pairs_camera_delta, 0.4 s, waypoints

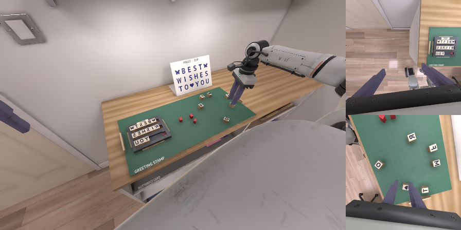R 332 -84 648, 0 68 73, -2 -73 68, 36. L -377 52 217, 0 67 74, 82 -43 39, 128. Base. Camera 492, 0 -68 -74

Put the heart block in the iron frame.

R: position x=+26 y=+3 z=+26 rotation rx=+0.2 ry=+1.2 rz=+1.0 | L: position x=+0 y=+0 z=+0 | base forward=+0 left=+0 turn_left=+0.0
